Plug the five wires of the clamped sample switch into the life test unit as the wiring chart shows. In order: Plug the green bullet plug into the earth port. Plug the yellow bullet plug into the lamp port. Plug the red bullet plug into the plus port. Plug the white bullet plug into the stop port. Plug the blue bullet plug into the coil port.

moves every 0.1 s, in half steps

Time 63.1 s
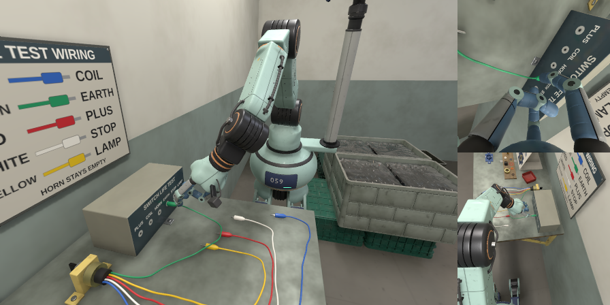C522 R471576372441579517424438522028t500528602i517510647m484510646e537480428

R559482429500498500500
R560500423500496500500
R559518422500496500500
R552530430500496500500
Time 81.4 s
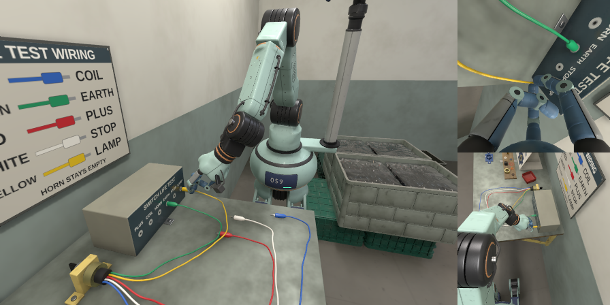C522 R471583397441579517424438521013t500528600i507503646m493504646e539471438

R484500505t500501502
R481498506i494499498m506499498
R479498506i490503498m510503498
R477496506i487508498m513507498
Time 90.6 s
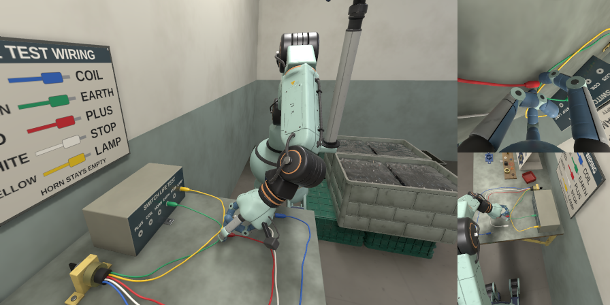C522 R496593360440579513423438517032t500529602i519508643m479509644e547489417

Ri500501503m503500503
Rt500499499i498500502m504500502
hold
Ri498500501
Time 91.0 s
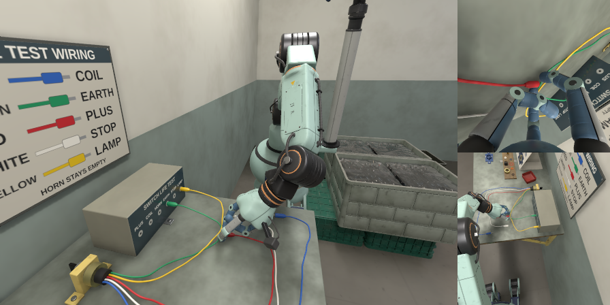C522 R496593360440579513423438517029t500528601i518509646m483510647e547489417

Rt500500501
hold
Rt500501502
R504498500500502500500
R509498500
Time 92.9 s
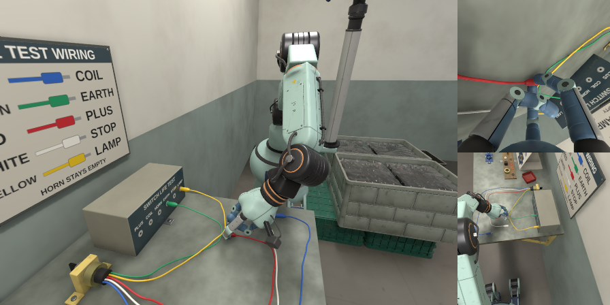C522 R497592360440579514423438518016t500528601i510502645m490503645e548489418

R511502496
R523500494
R529500494
R525496494
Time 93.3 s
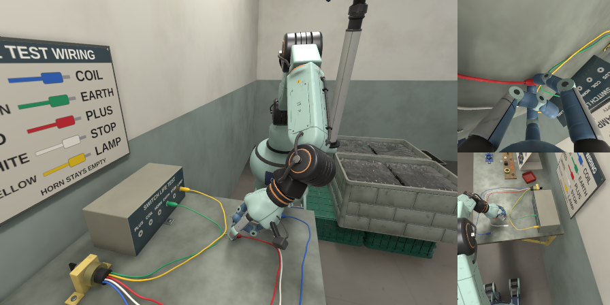C522 R500592359440579514423438518016t500528601i510502645m490502645e549489417

R511482496
R491468496
R461460494500502500500
R433458491500504500500
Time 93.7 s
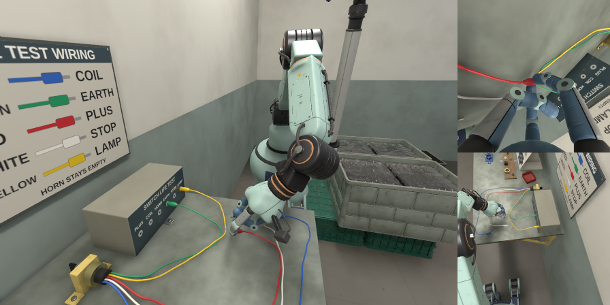C522 R499586358440579514423439518016t500528601i510501645m490501645e549487419

R414468489500504500500
R407482490500504500500
R405492489500504500500
R408498488499504502500
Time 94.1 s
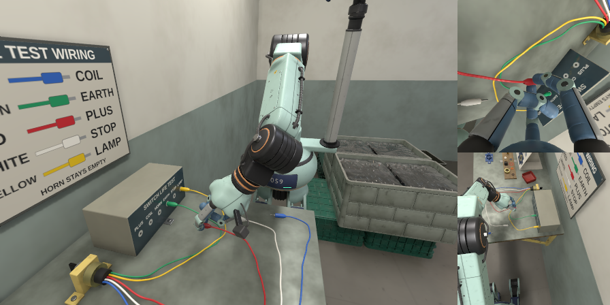C522 R479581356441579517423439521016t500528601i510501645m490501645e540490418

R425502490
R445502493
R468500498
R481500497
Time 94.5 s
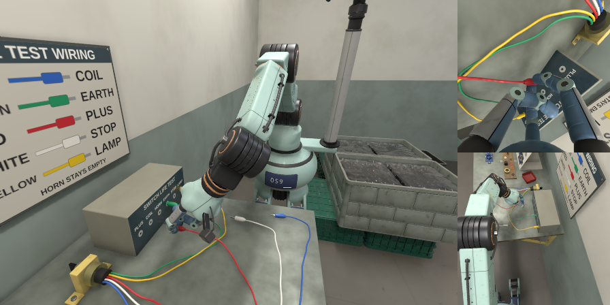C522 R467581355441579517424439522016t500528601i510501645m490501645e534496416

R492500498
hold
hold
Ri488498494m512498494
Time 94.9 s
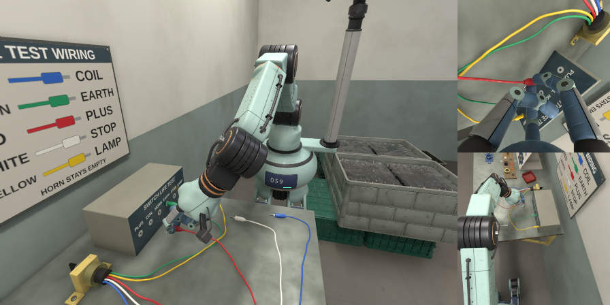C522 R466581355441579517424438522016t500528601i510501645m490501645e534496416

Ri483495489m517495489
Rt500500501
Ri483496490
Ri483498491m517498491
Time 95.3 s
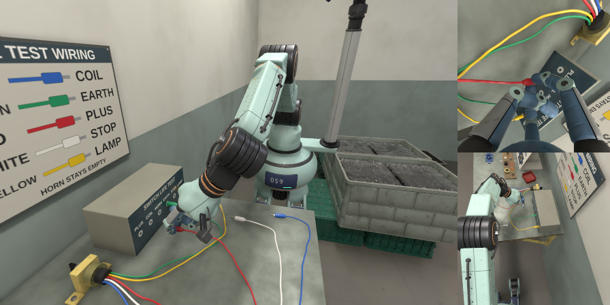C522 R466581355441579517424438522016t500528602i510499644m490499643e534496416

hold
Rt500500499
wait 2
R487502494
R474502485
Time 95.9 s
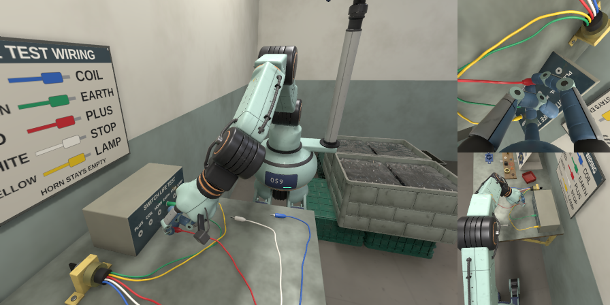C522 R464581354441579517424438522016t500528601i510499644m490499643e533497416

R462502481
R459502480
R462502486500500500500
R470502492
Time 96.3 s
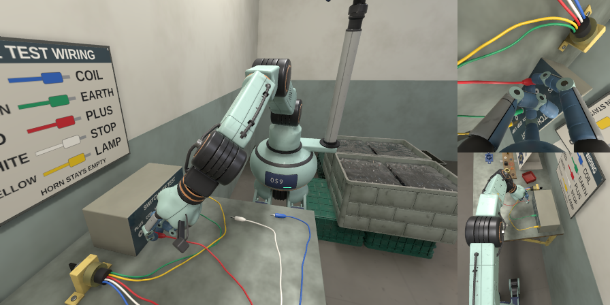C522 R455581350441579517424439522016t500528601i510499644m490499643e529505413

R479500498
R484500501
R487500503
R490500502
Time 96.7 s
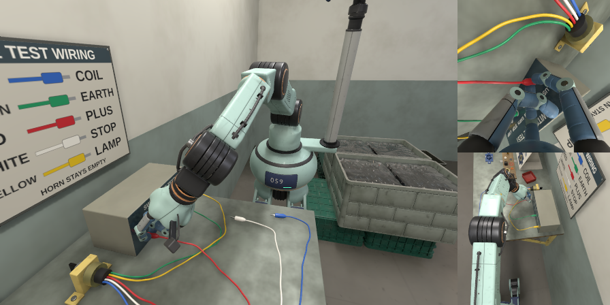C522 R452582350441579517424439522016t500528601i510499644m490499643e527507413

R492500503
R491502505
R489500504
R487500505
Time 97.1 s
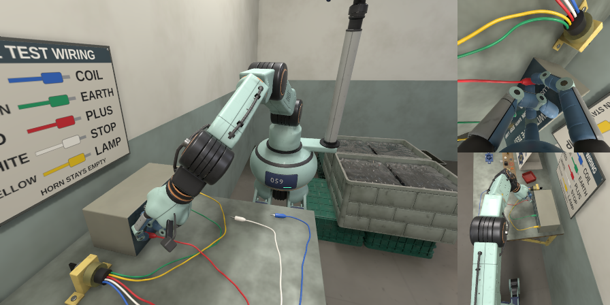C522 R450581351441579517424439522016t500528601i510497643m490497643e526507413

R484502505
R485502504
R489502504
hold
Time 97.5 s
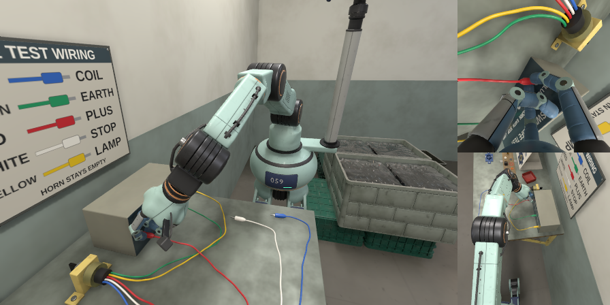C522 R449581351441579517424439522017t500528601i510496643m490496642e525507414

R499502502
R505502498
R505502498
hold
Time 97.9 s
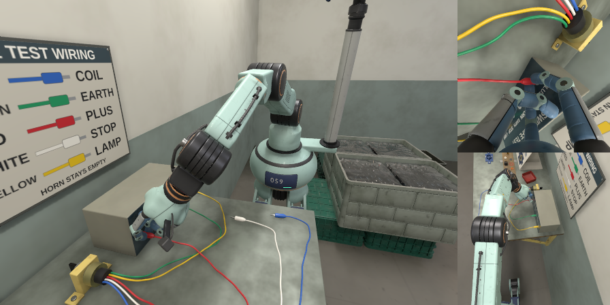C522 R450582351441579517424439522016t500528601i510497643m490497643e525507414

hold
hold
Rt500501501i508505499m492505499
hold
Rt500500501i509504499m491504499
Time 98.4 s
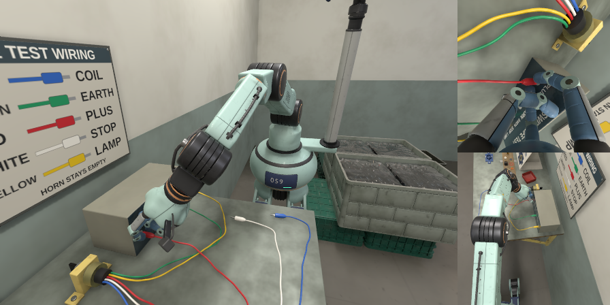C522 R450582351441579517424439522023t500529602i515501642m485501642e525507413

Rt500499499i510507502m490507502
Ri503506503m497506503
Ri499506504m501506504
Ri496503503
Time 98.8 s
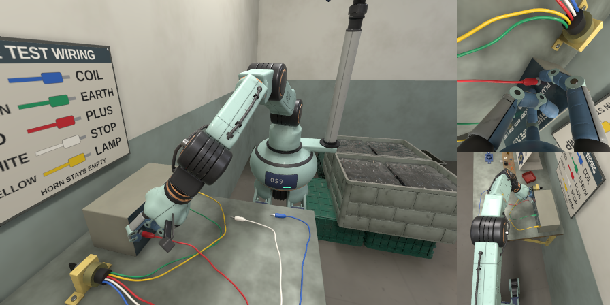C522 R450582351441579517424439522031t500528601i520506645m480507645e525507413

Ri494504503m505504503
Ri493506502m507505502
Rt500501501i493508501m507507502
Rt500501502i495509501m506508501
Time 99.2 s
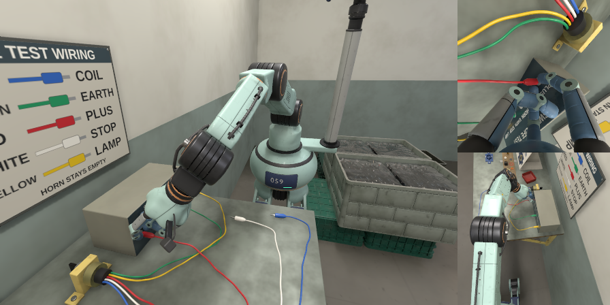C522 R450582351441579517424439522024t500528601i513509647m487508647e526507413

Ri499509500m502508500
R496500503i504509499m497508499
R513502500
R529504494
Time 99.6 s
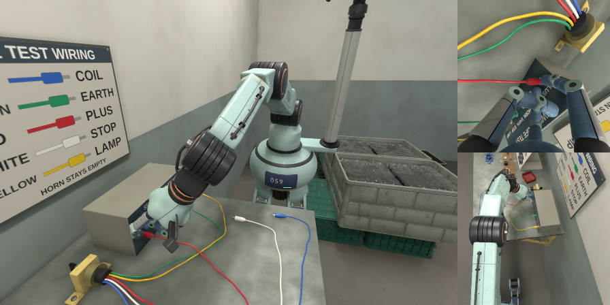C522 R453582350441579517424439522032t500529603i515516646m486515646e526507413

R533504492i503495501m496495501
R525504494m498493500
R513502497m499495500
hold
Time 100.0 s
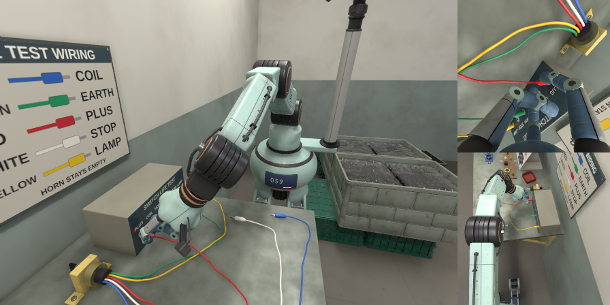C522 R457583349441579517424438522030t500529603i517510647m483510647e529505413

hold
hold
Ri489494499m511494499
hold
Ri488494497m511494497
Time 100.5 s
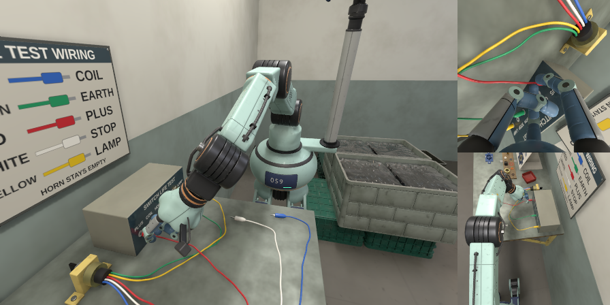C522 R457583349441579517424439522017t500529603i509505647m491505646e529506413

Ri493496497m507496497
Ri489495494m508496496
Ri485493492m512494495
Ri483493490m515493492
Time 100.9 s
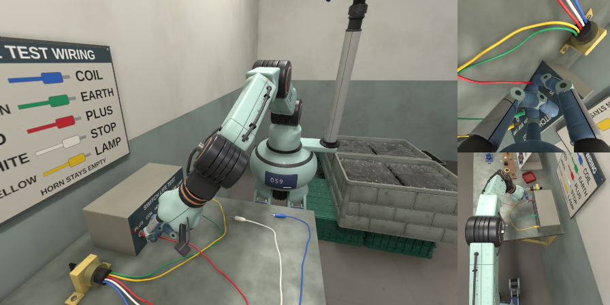C522 R457583349441579517424438522014t500529603i508502646m493503646e529506413

Rt500500498i482494489m516494491
R503502499t500499498i480495488m518494489
Ri479497488m519496488
hold
hold
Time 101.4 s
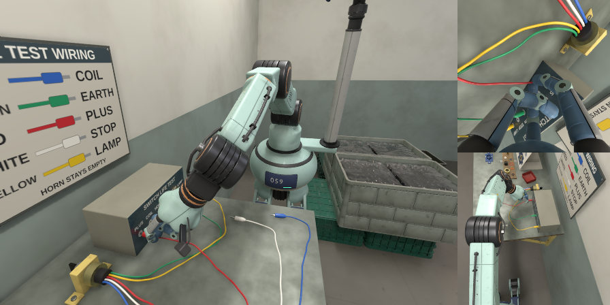C522 R457583349441579517424438522012t500528601i507502646m493502646e529506413

R493500501
R485498504
R479498506t500501502i495502498m504502498
R477498506i493506498m507505498
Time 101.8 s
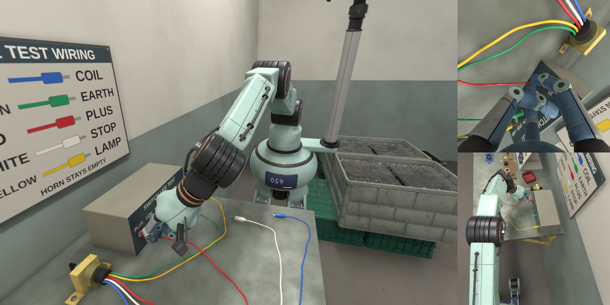C522 R455583350441579517424439522013t500528601i507497644m493497644e528506413

R476496508i490511497m510511498
R473496509t500500498m511511498
R473498509i490511498
R479502507i488510498m512510499
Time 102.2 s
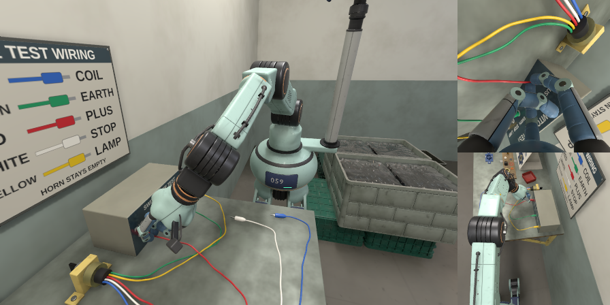C522 R453582350442579517424439522014t500528601i508497643m492497643e527506413

R479504507
R480506508
R488506505
R499506502
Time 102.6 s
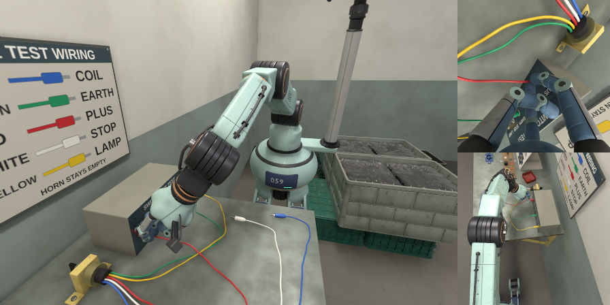C522 R453582350441579517424439522014t500528600i509497644m493497645e527506413

R509508500
R514506498
R507504499
R502502501i491496495m504496495
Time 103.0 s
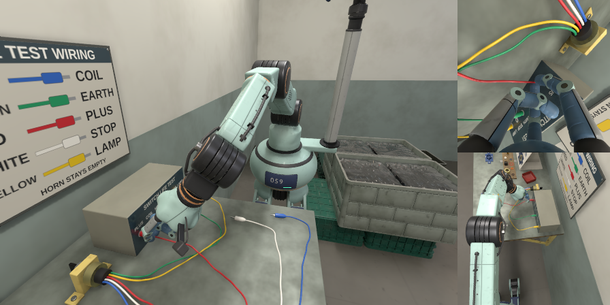C522 R456583350441579517424439522016t500528601i509506647m494506647e528506413

Ri487492492m504493495
Ri485491490m504490494
Ri497499496m495499498
Rt500500501i507507500m492505500
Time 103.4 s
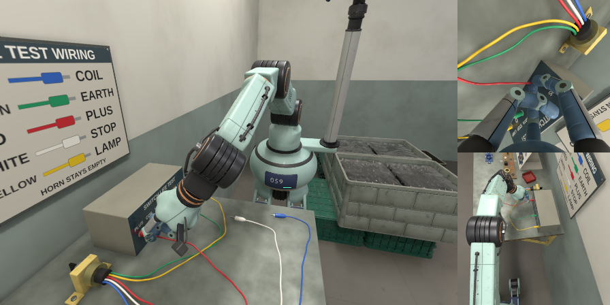C522 R456583350441579517424438522013t500528600i506502644m491503645e528506413

Ri506508499m493507499
Rt500500502i507508499m492508501
Ri508505502m496504501
Ri505501503m498501502
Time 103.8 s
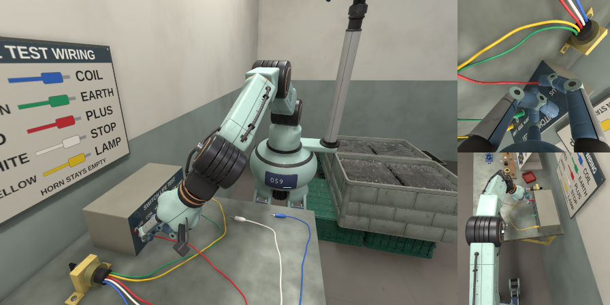C522 R456583350441579517424439522028t500528602i514511644m483510645e529506413

hold
Rt500500498i500498501m501499501
hold
hold
R511484501
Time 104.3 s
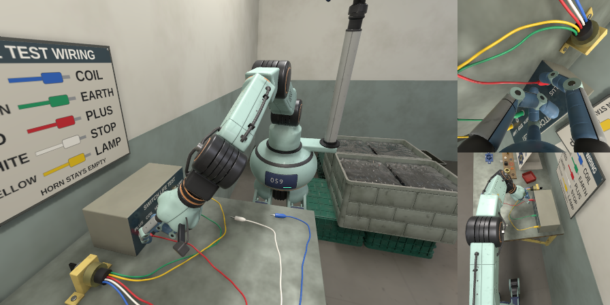C522 R456583350441579517424439522029t500528601i517510647m483510647e529506413

R524468505
R548462517t500500501
R567466531t500500502
R577476538500502500500
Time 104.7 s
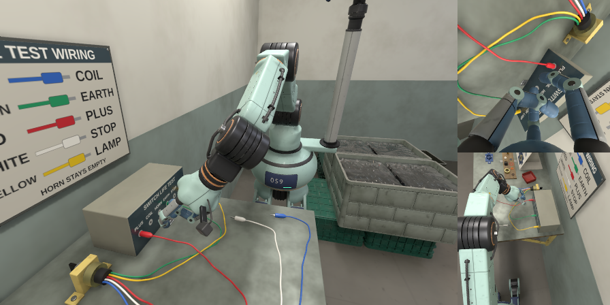C522 R468575354440579517424438522029t500528602i517510647m483510647e534495417

R580488542
R583498543
R580502546
R580506546501504498500
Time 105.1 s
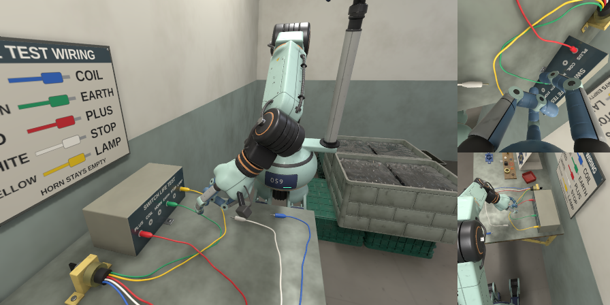C522 R486575364440579517425438522029t500529603i517510647m483510647e543482424

R580512546
R579522543
R574528541503502499500
R554532531
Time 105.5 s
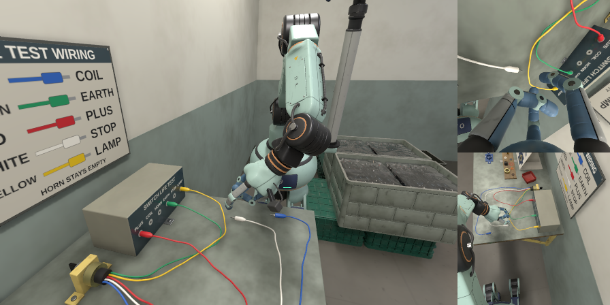C522 R501579372441578518425438523029t500528603i517510647m483510647e550476428

R533532519501502498500
R515526510
R505518503
hold
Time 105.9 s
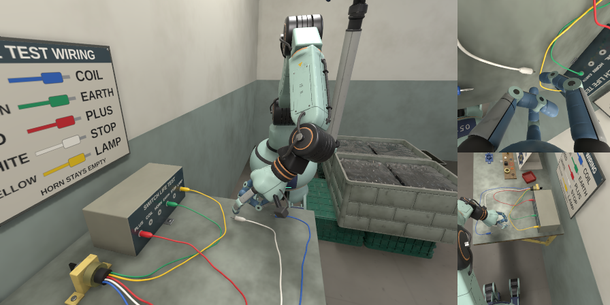C522 R506585375441579518425438523029t500528603i517510647m483510647e551477427

R500502500
hold
R500500500
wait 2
R501510498500504500500
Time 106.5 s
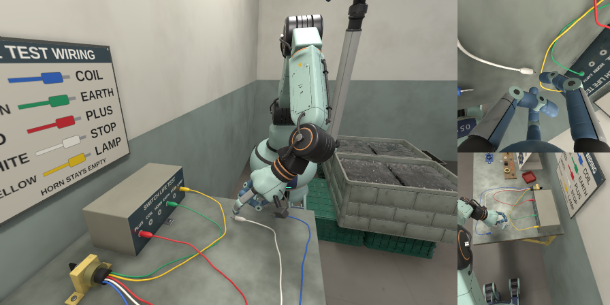C522 R506585375441579518425439524029t500528603i517510647m483510647e551477427

R500520496499506502500
R499526497499506502500
R501526498500504500500
R500522500
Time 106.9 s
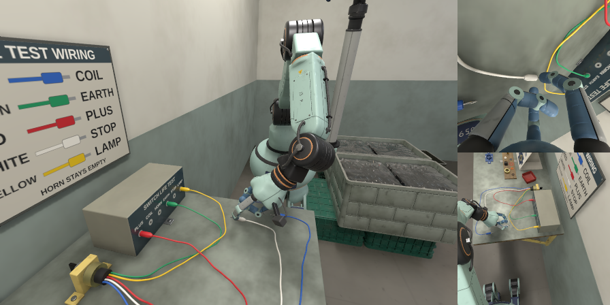C522 R506589374442579521426438527029t500528603i517510647m483510647e551481423

R500516500
R500510500
R500506500
R500504500
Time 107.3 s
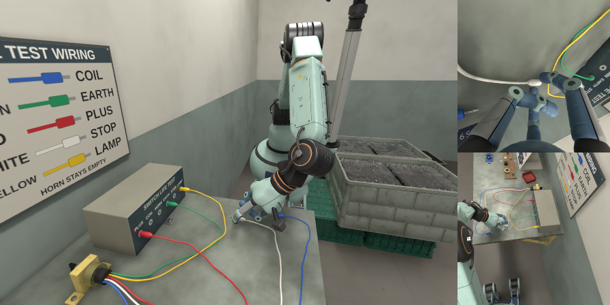C522 R506592374442579521426438527029t500528603i517510647m483510647e551482422

R500502500500502500500
hold
R500500500500500500500
hold
hold
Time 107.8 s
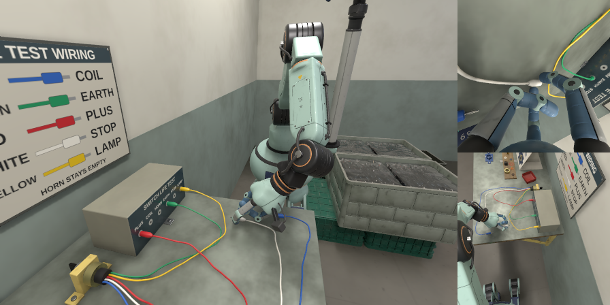C522 R506592374442579521426438527029t500528603i517510647m483510647e551483422

Ri486492495m514492495
hold
Ri487492495m514492495
Ri486493493m514492493
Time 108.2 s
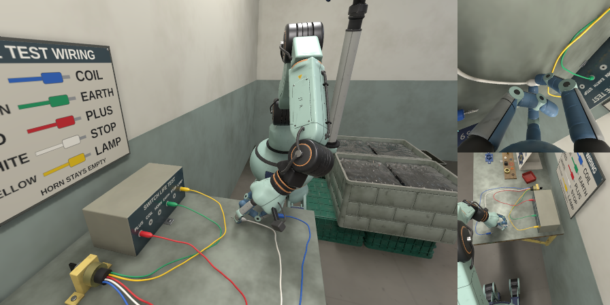C522 R506592375442579521426438527018t500528603i511504645m490505646e551482422

R501502498i485494492m515493491
hold
Rm515495492
Rt500500498
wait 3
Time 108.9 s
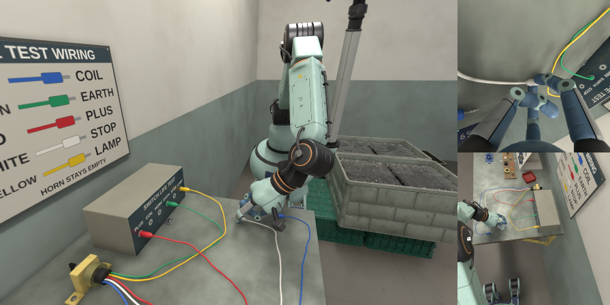C522 R506592374442578521426438527017t500528601i510503645m490503645e551482422

R500494500
R495480502
R476450508500498500500
R454428517500496500500
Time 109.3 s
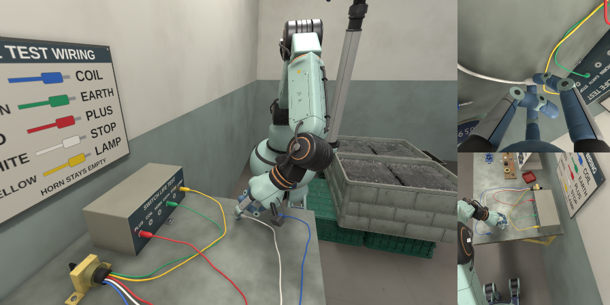C522 R503587375442579521426438527016t500528601i510501645m491501645e550479425

R428436529500494500500
R412456535501494498500
R404476537500494500500
R404488537500494500500
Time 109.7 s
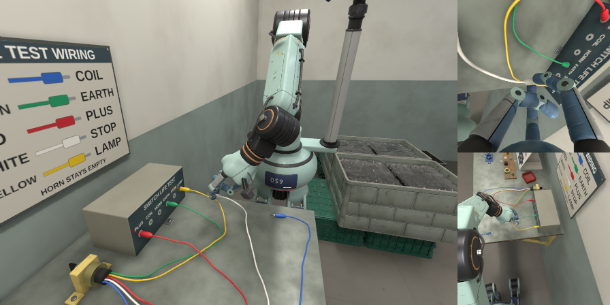C522 R485576382441579518425439524016t500528601i510501645m491501645e544472434

R422496531502496501500
R442500523
R465502512
R481500506
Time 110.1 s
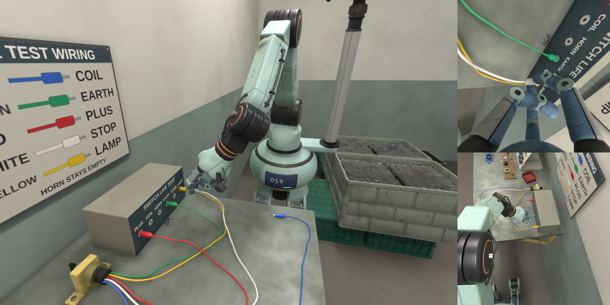C522 R472576388441579518424439522016t500528601i510501645m491501645e540472436

R492500503
hold
hold
hold
Ri488498494m511498494
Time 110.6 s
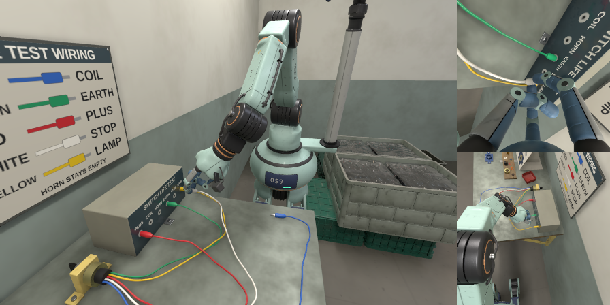C522 R471576388441579518424438522016t500528601i510501645m491501645e539472436

Rt500500499i483495489m516495489
hold
Ri483496490m516496490
Rt500500501i483499491m516499491
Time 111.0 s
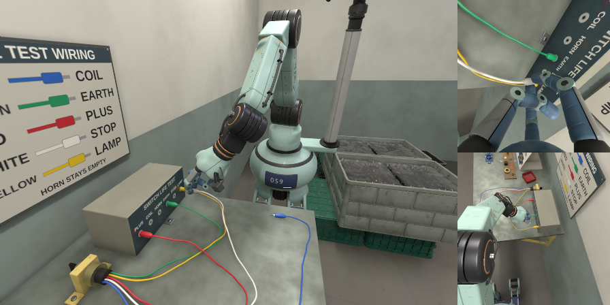C522 R471576388441579518424438522017t500528600i511498643m490498643e539472436

Rt500500502
hold
hold
hold
R496508500499498502500
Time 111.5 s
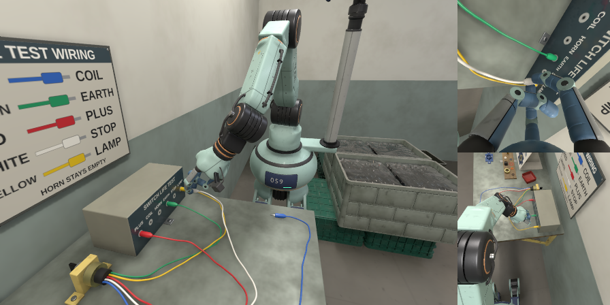C522 R471576388441579518424438522016t500528602i510498643m491499643e539472436

R489516499500500504500
R484522501501500507500
R479524501502500510500
R481520502
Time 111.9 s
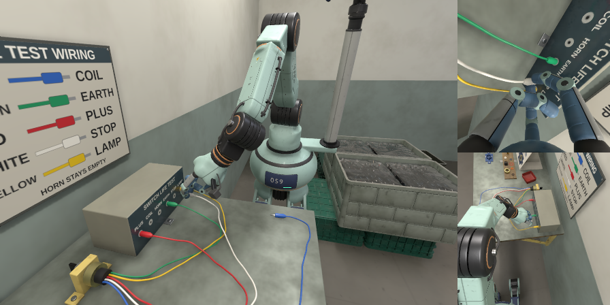C522 R468580388437576518427434521016t500528602i510498643m490499643e537475433

R484510501
R487504503
R487502503
R487500503
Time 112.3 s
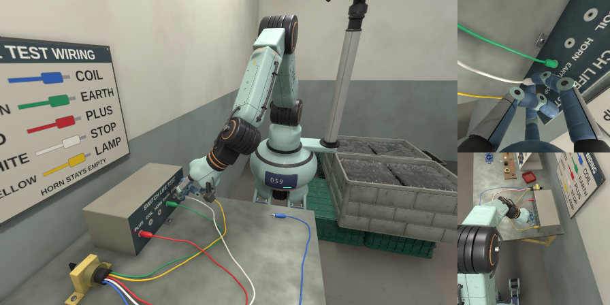C522 R464582389436575518428434521016t500528602i510498643m490499643e536477433

R489500504
R491500505
R489500504
R489500504
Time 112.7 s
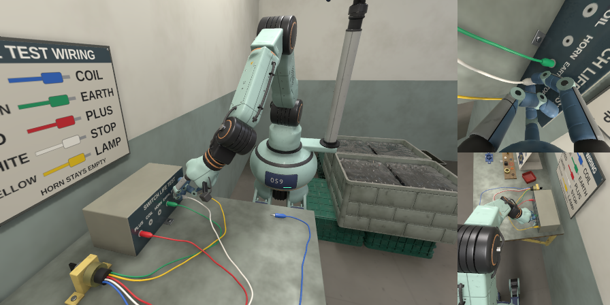C522 R462582389436575518428434521017t500528602i511498643m491498643e535477433

R487500505
R485500504
R487500505
R489500504
